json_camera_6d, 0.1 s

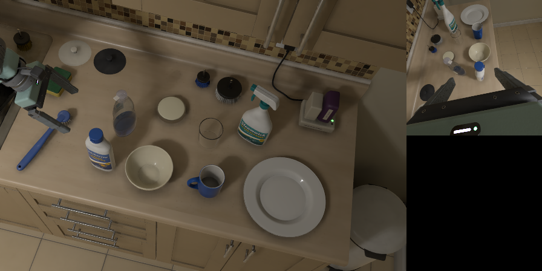R -358 -70 1175, 47 42 77, -4 89 -46, 110. Base. Camera 1351, 10 -45 -89
{"arm": {"position": [-0.358, -0.070, 1.175], "rotation": [0.880, -0.182, -0.438, -0.044, 0.888, -0.458], "gripper": 0.110}, "base": [0.000, 0.000, 0.000]}

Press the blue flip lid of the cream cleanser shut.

{"done": true}
